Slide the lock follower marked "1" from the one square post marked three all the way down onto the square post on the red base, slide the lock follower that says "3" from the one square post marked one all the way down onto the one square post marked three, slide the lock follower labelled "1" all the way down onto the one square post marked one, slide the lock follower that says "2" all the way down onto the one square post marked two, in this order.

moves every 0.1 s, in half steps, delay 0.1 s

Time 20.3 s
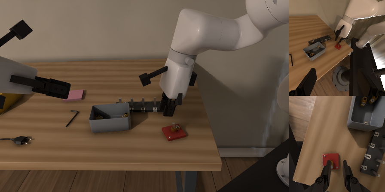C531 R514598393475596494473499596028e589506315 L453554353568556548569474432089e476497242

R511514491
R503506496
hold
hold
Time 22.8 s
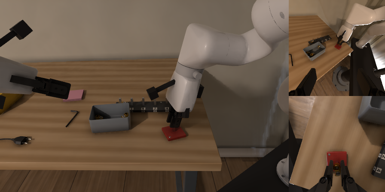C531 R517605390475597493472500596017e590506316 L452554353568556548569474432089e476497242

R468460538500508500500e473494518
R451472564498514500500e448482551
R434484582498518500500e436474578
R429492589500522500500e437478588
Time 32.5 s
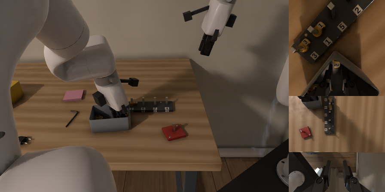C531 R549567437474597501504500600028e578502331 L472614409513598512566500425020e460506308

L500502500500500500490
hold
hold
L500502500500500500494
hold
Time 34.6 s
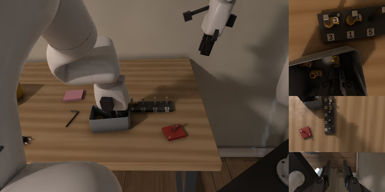C531 R549567437474597501504500600028e578502331 L471613405503598517599500486012e466503303

L499506494500480502500
L498506498500486502500
hold
hold
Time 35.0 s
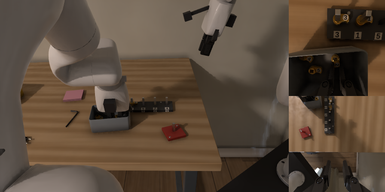C531 R549567437474597501504500600028e578502331 L470614404500598518600501499012e467503302

hold
L500500500500500498515
hold
L500500500500500500500
hold
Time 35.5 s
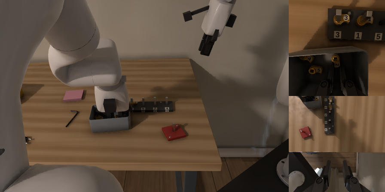C531 R549567437474597501504500600028e578502331 L470614404500598518600500499027e467503302

L499500506498500500500
L498500514496498499500
L497500522492494499500
L499500524490494501500
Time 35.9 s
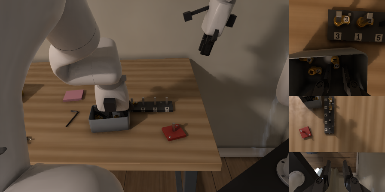C531 R549567437474597501504500600028e578502331 L470614405500599516600500500028e467503303

L496500526490494501500
L499502524492494501500
L499504518494494499500
L499502510
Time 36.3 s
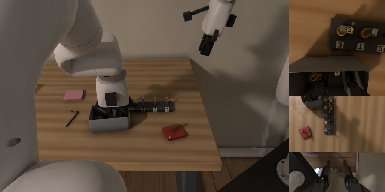C531 R549567437474597502504500600028e578502331 L470614410499599510600500504028e467507309

hold
hold
L500500500500500500473
hold
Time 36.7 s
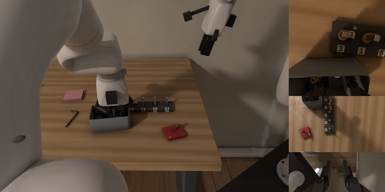C531 R549567437474597501504500600028e578502331 L470614411500600509600500506028e467508310

hold
hold
L500498500
L500484500
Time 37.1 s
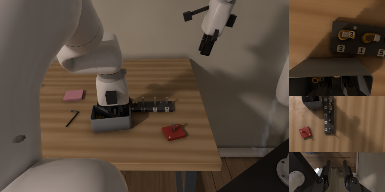C531 R549567437474597501504500600028e578502331 L470614411500600509600500506017e467508310

L500468500
L502448502
L502442500
L511438506500502500500
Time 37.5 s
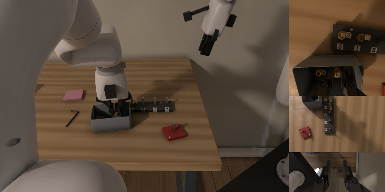C531 R549567437474597501504500600028e578502331 L470607411500600509600500506017e467506308

L525440512
L557460524498506500500
L583478538500508500500
L600494547500510502500
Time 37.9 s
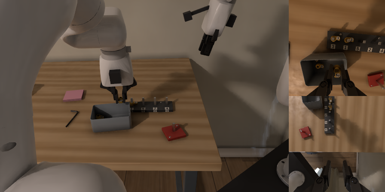C531 R549567437474597502504500600028e578502331 L477597415500600509600499503017e468505306

L603500545500510502500
L599504546500508500500
L591516541500508500500
L565524529
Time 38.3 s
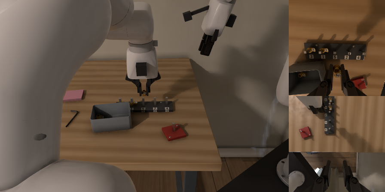C531 R549567437474597502504500600028e578502331 L497597424500600508600500497017e474513315

L538520517502504500500
L513512510
L505508505
L504506499
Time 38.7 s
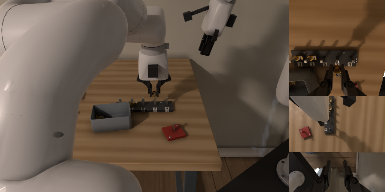C531 R549567437474597502504500600028e578502331 L504601427500600509600500494017e478519320

hold
L498502500
hold
hold
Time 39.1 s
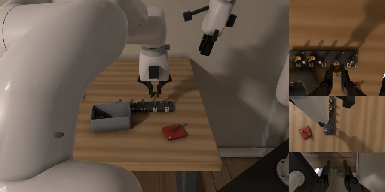C531 R549567437474597501504500600028e578502331 L504602427500600509600500494017e478519320

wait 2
L500502500500498500500
L499504504500496500500
L499508506500492500500
L499510506500492500500
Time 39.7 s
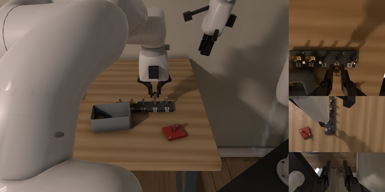C531 R549567437474597501504500600028e578502331 L504602427500600509600500496017e478519321

L499510504500492500500
L501510504
L500512502
L500512502
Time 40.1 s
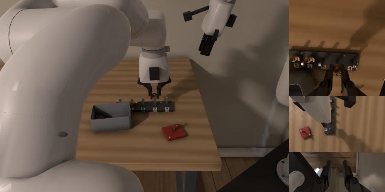C531 R549567437474597501504500600028e578502331 L504604428500600509600500501017e478521322

L500512500
L498512500
L498512500
L498510502
